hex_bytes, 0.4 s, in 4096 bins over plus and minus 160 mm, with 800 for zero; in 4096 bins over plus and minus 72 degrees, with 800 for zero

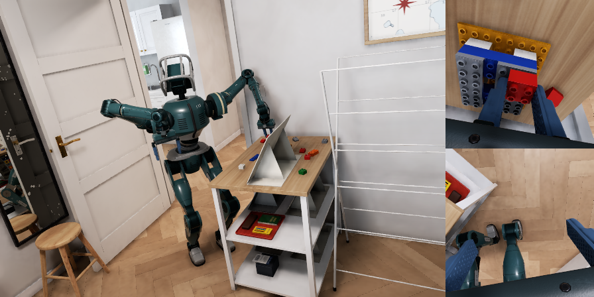R -373 533 1579, 0 100 0, -90 0 -44, 110. L 203 696 2126, 13 95 29, -92 1 40, 30. Base. Camera 1531, -6 33 94, 99 17 0

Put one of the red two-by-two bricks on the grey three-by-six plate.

80080080080080080000082180488D800800800FFF800800800
